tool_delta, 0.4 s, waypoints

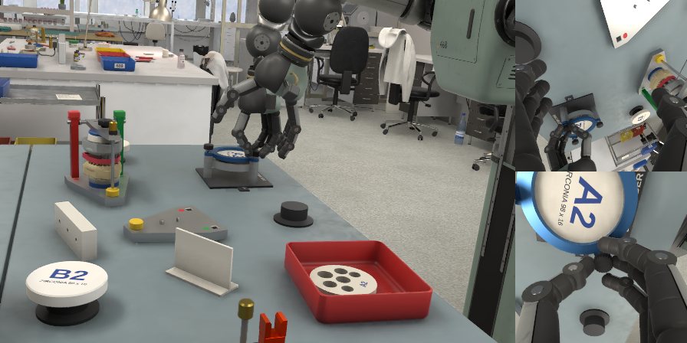R 17 298 1225, 0 100 0, 86 0 51, 16, tips 0 -15 144, 23 6 143, 0 18 147, -23 7 143. L 6 206 994, -39 91 17, -92 -37 -14, 112, tips 0 66 145, 23 -64 147, 0 -64 147, -23 -64 146. Base. Camera 1241, 2 27 96, 100 -8 0

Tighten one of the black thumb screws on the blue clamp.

R500502500499500608485t500507497i500503502m500490497r500504502 L500500500500500500501t500500500i500500500m500499500r500500500 B500500500
